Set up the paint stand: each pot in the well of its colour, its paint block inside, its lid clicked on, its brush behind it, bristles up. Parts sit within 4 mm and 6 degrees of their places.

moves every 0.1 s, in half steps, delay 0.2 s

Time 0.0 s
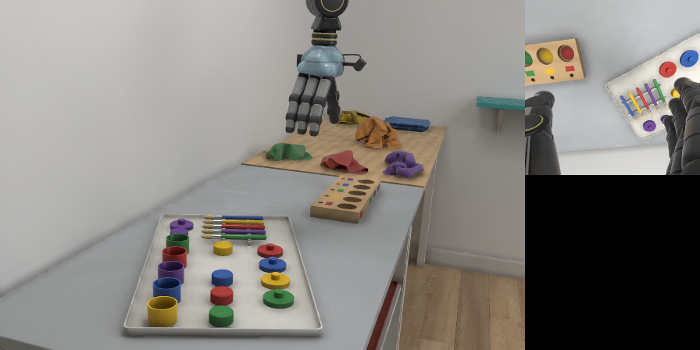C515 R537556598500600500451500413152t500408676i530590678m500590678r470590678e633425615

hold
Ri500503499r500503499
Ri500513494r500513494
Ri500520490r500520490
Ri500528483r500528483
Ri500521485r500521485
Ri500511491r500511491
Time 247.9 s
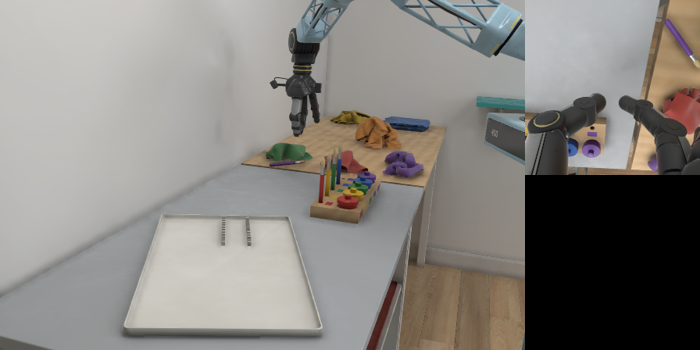C515 R533584724500600500531500595016t500479675i530625657m500519678r470625657e567465625

R461500459500492500500 B501500479
R461500459500492500500 B501500479
R460500457500492500500 B500500478
R460500457500492500500 B500500478
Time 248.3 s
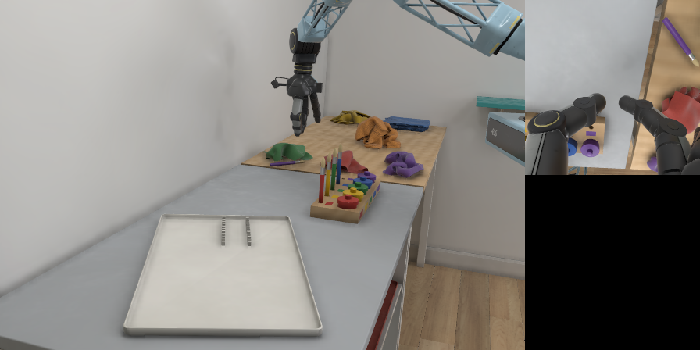C515 R534584725500600500531500595016t500479675i530625657m500519678r470625657e568464626

R458500454500492500500 B500500478
R455500451500492500500e486500465 B500500477
R457500452500492500500e487500464 B500500476
R457500452500490500500e488498466 B500500476
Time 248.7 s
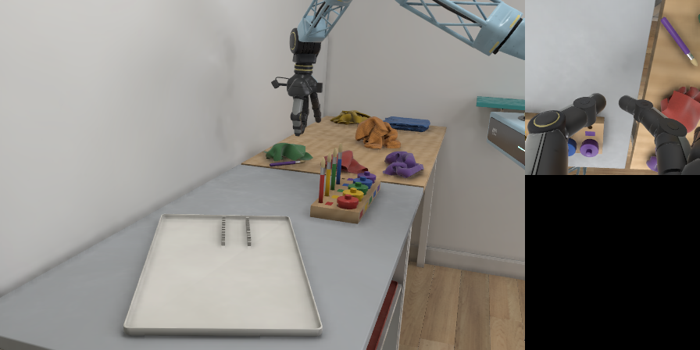C515 R534584726500600500532500595016t500479675i530625657m500519678r470625657e569463628

R455500449498490500500e488496466 B500500476
R453500449498490500500e488496466 B500500475
R453500449500490500500e488496466 B501500475
R451500448500490502500e489494464 B501500475
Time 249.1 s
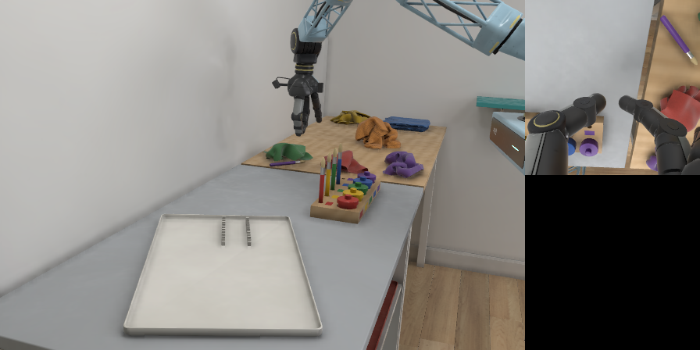C515 R535584726500600500532500595016t500479675i530625657m500519678r470625657e569462628

R452498446500490500500 B500500474
R451498448500490500500 B500500474
R451500448500490500500 B500500474
R448500445500490500500 B500500474
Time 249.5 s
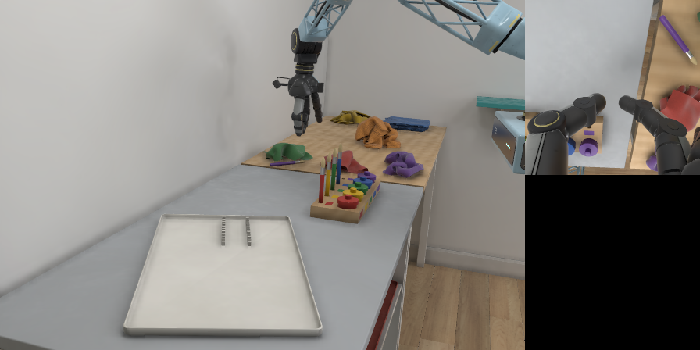C515 R536584727500600500532500595016t500479675i530625657m500519678r470625657e570461629

R448500443500490500500 B500500474
R448498443500490502500 B500500474
R448500443500490500500 B500500474
R450500446500490500500e483502461 B501500474
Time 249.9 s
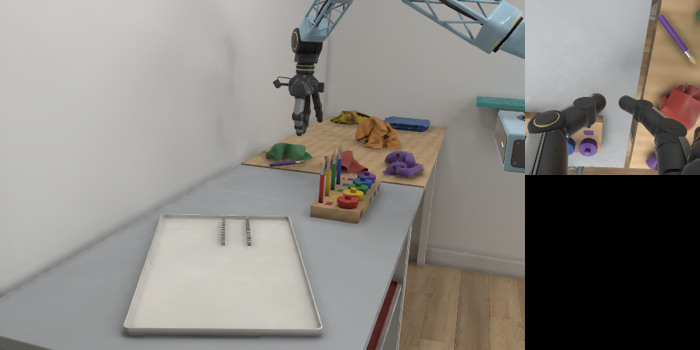C515 R536584727500600500532500595016t500479675i530625657m500519678r470625657e571460630

R448500443498490500500 B501500474
R448500445498490500500 B500500473
R451500448500490500500 B500500474
R450500446500490500500 B500500474
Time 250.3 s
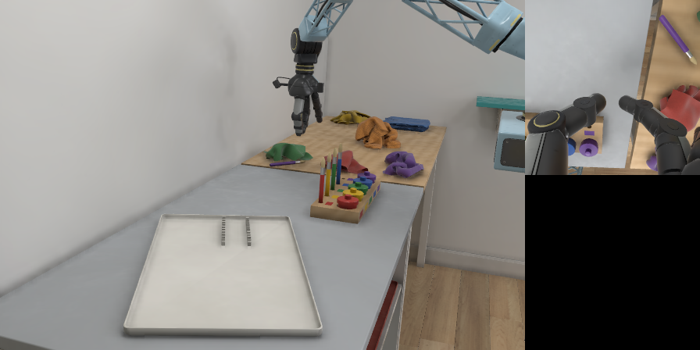C515 R535584726500600500532500595016t500479675i530625657m500519678r470625657e571460631

R447500443500490500500 B500500474
R448500443500490500500 B500500475
R450498446500490500500e485498461 B500500475
R448500445500488500500e485500463 B500500475
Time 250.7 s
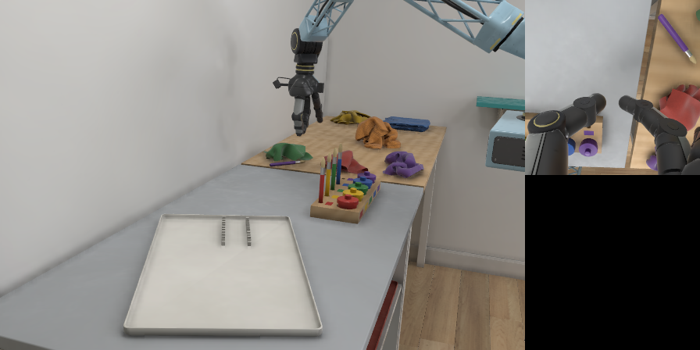C515 R536584727500600500533500594016t500479675i530625657m500519678r470625657e573459632

R449500448500490500500e486498465 B500500475
R454500447500490502500e488496466 B500500476
R453500449500490502500 B500500476
R451500448500490500500 B501500477
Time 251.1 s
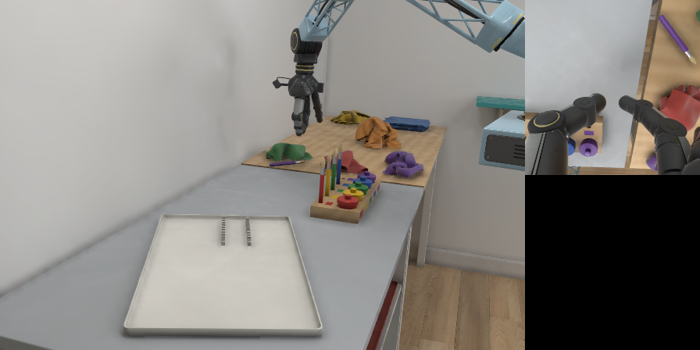C515 R535584727500600500532500595016t500479675i530625657m500519678r470625657e573458632

R451498450500490500500 B501500477
R453500449498490500500 B500500477
R459500452498492500500 B500500478
R456500454500492500500 B500500479
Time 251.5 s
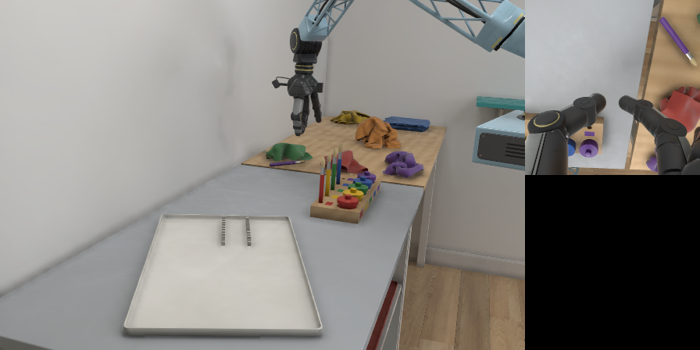C515 R535584726500600500532500595016t500479675i530625657m500519678r470625657e574457633

R454500453500492500500 B500500479
R458500454500492500500e486500467 B500500480
R461498457500492500500e486500467 B500500480
R460500455500492500500e487500470 B500500481
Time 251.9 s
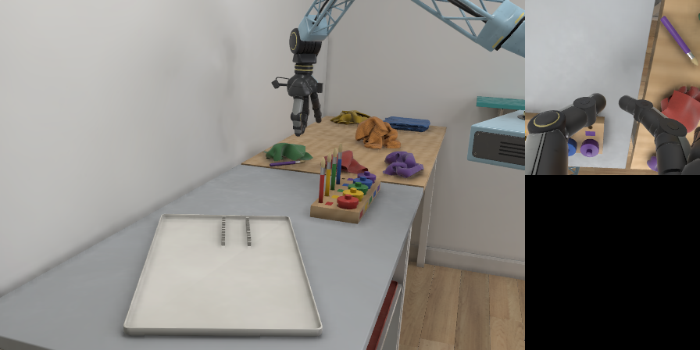C515 R534584726500600500532500595016t500479675i530625657m500519678r470625657e575457634

R461500457500492500500 B500500482
R461500459500492500500 B500500483
R464500462500492500500 B500500483
R466500462500492500500 B500500483
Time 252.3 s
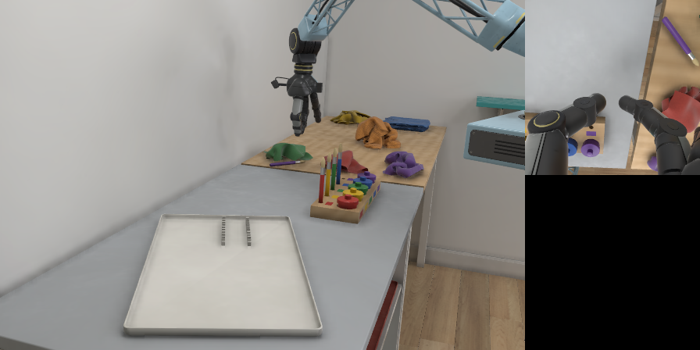C515 R534584725500600500532500595016t500479675i530625657m500519678r470625657e575457633

R468500465500494500500 B500500484
R468500465500494502500 B500500486
R468500465500492502500 B500500487
R471498468500494500500 B500500487
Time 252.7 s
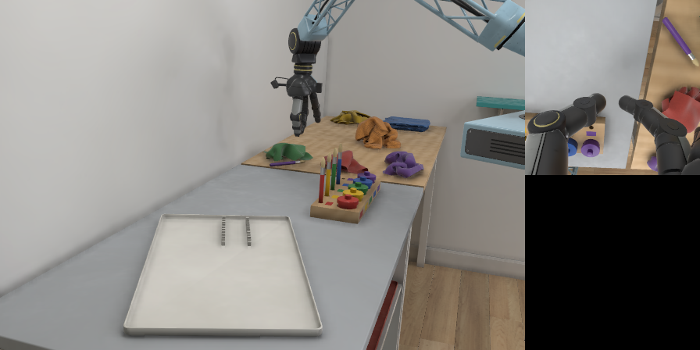C515 R534584725500600500531499595016t500479675i530625657m500519678r470625657e576456634

R474498473500494500500 B500500487
R474500473e488504481 B500500488
R477500476500496500500 B500500490
R476500473500496500500 B500500491
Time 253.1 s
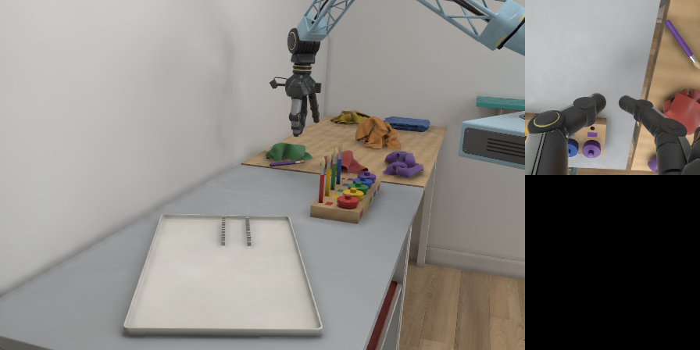C515 R533584724500600500530500595016t500479675i530625657m500519678r470625657e577456634

R477500476500494500500 B500500492
R482500481 B500500492
R484498483498496500500 B500500493
R486498484 B501500494
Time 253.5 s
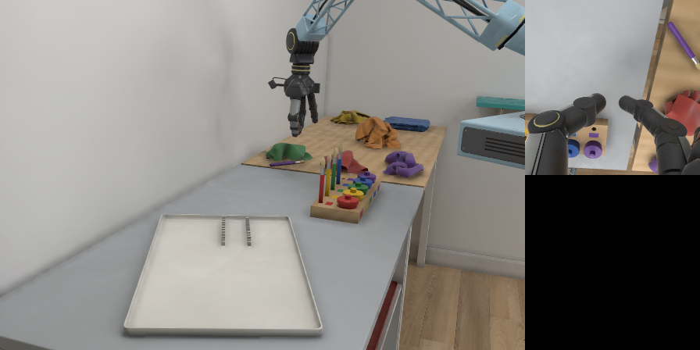C515 R532584723500600500530500596016t500479675i530625657m500519678r470625657e577456633

R487500484500498500500 B500500495
R489502485500498500500 B500500496
R491500487500498500500 B500500497
R492498492500498500500
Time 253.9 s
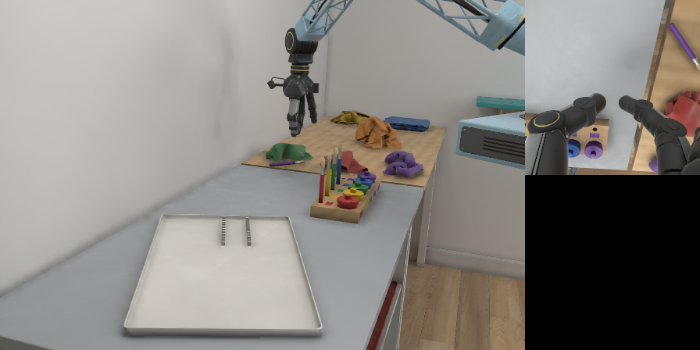C515 R531584722500600500530500596016t500479675i530625657m500519678r470625657e577456633

R493500494
R495498495
R497500495500498500500
hold
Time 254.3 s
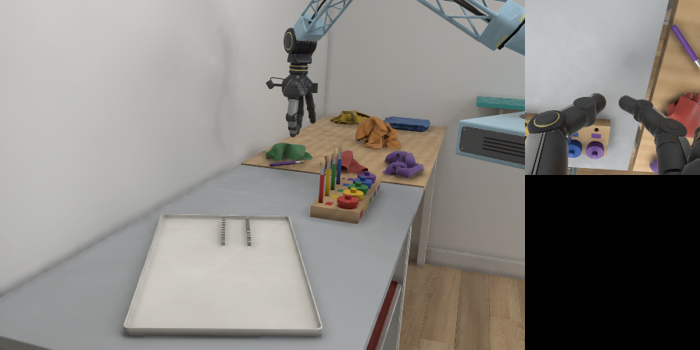C515 R530584721500600500529500596016t500479675i530625657m500519678r470625657e577456633

hold
hold
Rt500495503m500505502
Rt500477507m500523506
Rt500456507m500547505
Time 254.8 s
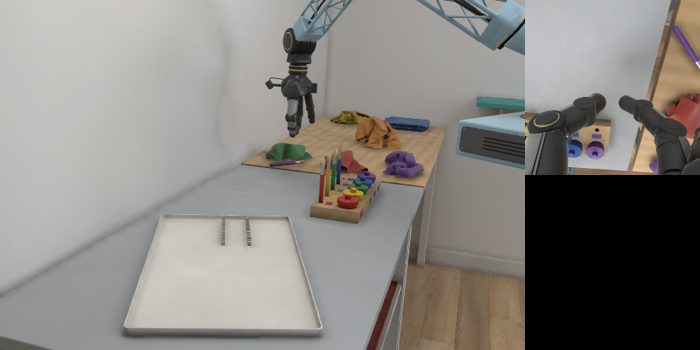C515 R530584720500600500528500596017t500479676i530625657m500519678r470625657e576456632

Rt500440500m500559499
Rt500447494m500549494
Rt500467492
Rt500484494
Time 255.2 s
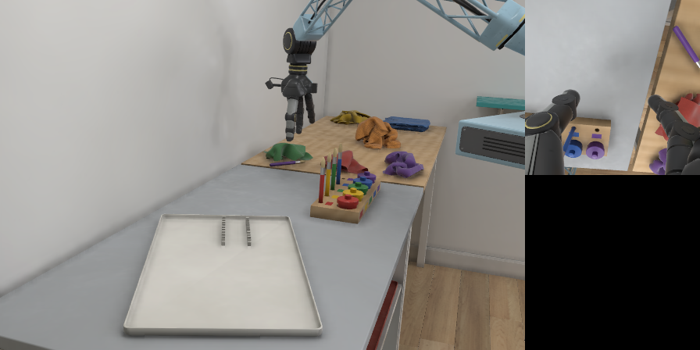C515 R529584720500600500528500596117t500431683i530625657m500572683r470625657e576456632

Rt500494497
hold
R500502508500494500500t500502499m500497500
R500508523500482500500t500506500m500493500
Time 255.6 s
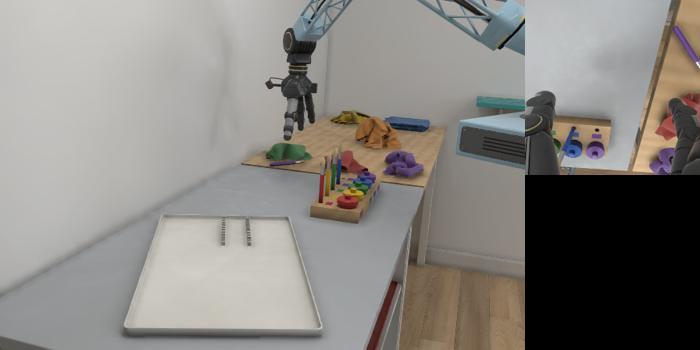C515 R529584720500600500528500596152t500409676i530625657m500590678r470625657e576456632

R503510530500470500500t500509500m500490500
R503510528500462500500t500510499m500490499
R502506523502458500500t500509499m500490499
R501508521502456500500t500508499m500490499
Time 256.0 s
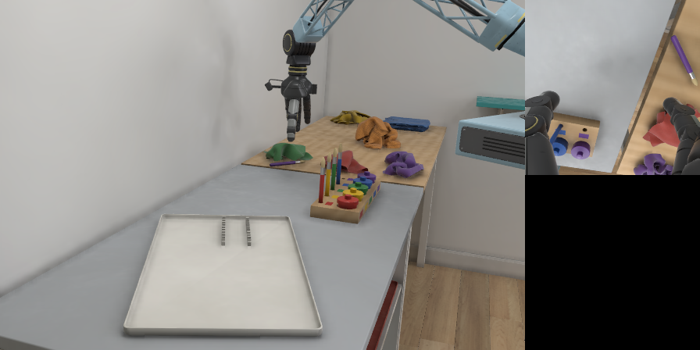C515 R530585725500600500513500599141t500416677i530625657m500581679r470625657e577457636

R500508523502454500500t500507500m500490500
R501506521500454500500t500506500m500490500
R503506521500456500500t500507500m500489500
R501506521500456500500t500508500m500489500
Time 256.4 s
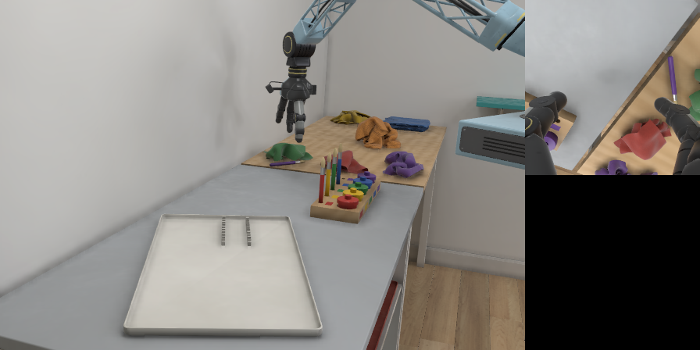C515 R530587729500600501479499598119t500426676i530625657m500568678r470625657e579458642

R503508521502456500500t500508500m500489500e509506523
R501508521502454500500t500508500m500489501e509506523
R501506521502454500500t500509500m500488498e512506526
R501506521500456502500t500509500m500488492e513506528
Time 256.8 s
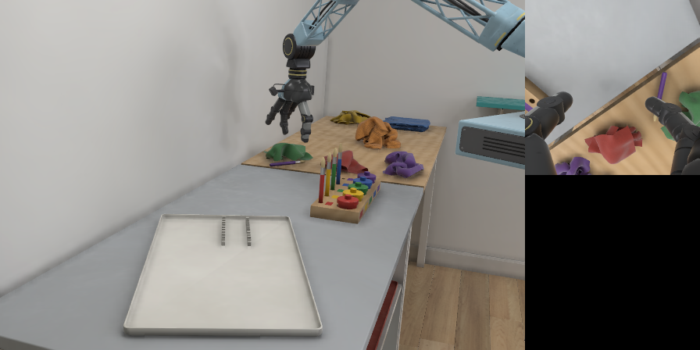C515 R530589734500600501448499586097t500434676i530625657m500555678r470625657e582459648

R503506521500456502500t500509500m500488487
R501506521500456500500t500509500m500490485
R503506521502456500500t500509500m500491490
R501508521502454500500t500510495m500491495
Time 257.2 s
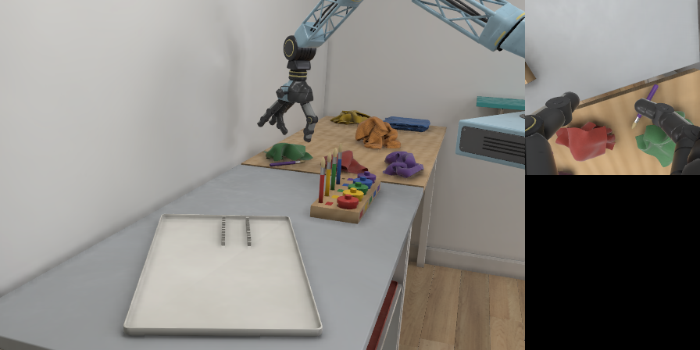C515 R530590738499600501423499564071t500443676i530625657m500538668r470625657e585460654

R503506521500454502500t500511490m500490498
R501506521500456502500t500511485m500494499
R503508521500456500500t500510486m500495500
R501508521502454500500t500509491m500496500
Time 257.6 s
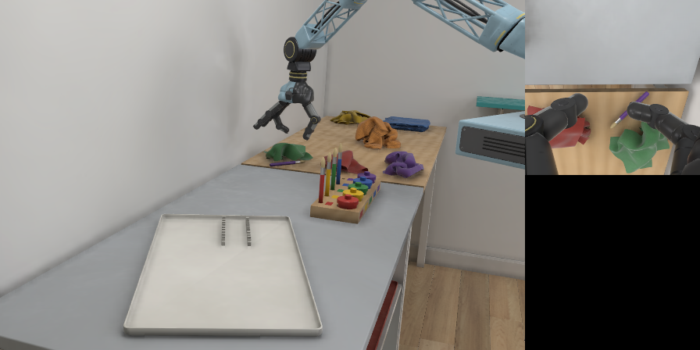C515 R530591743498600500406498534046t500457670i530625657m500527660r470625657e588462660

R501508521500454502500t500508496
R503506521500456502500t500507499
R500506523500456500500t500506500
R501506521500456500500t500506500
